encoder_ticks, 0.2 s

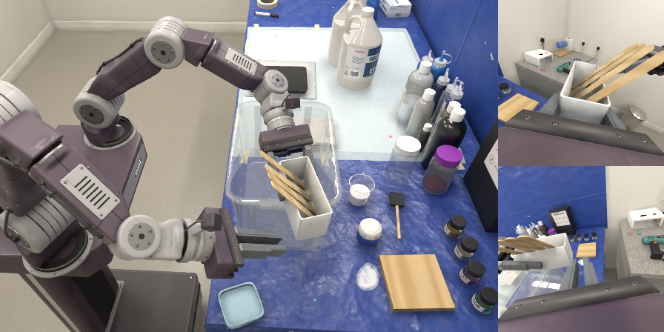R joints 25 9 124 95 39 60, 533 -231 1158, 82 30 -49, 32 -95 -5, 13. L joints -4 43 78 79 61 65, 581 -78 1133, 27 -88 -39, -96 -29 -1, 66. Torso joints 688. Camera 519 -624 1779, -6 69 -72, 100 6 -2
2336,2150,3454,3128,2489,2735,13,1997,2542,2938,2951,2738,2790,66,688

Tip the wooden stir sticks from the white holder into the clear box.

2377,2224,3454,3095,2503,2668,19,2041,2532,2916,2881,2797,2821,52,688
